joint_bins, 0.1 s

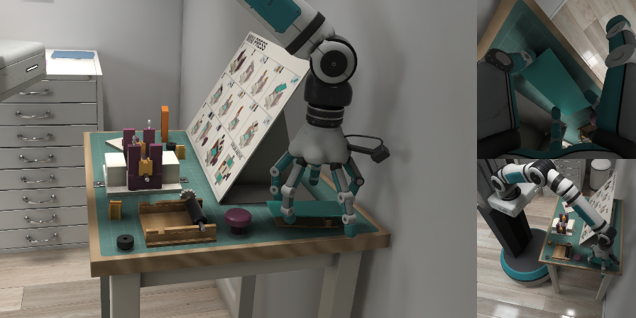R joints 5 57 70 0 53 164, 723 -56 36, 0 0 -100, -98 -19 0, 104, tips 0 -61 147, 98 -32 140, 35 47 147, -36 48 147, -100 -32 140. Torso joints 654. Base. Camera 594 -854 411, -1 94 -35, 100 3 7

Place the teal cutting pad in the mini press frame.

132 124 132 128 128 107 143 128 128 128 128 128 128 128 128 128 128 128 128 128 128 128 128 128 128 128
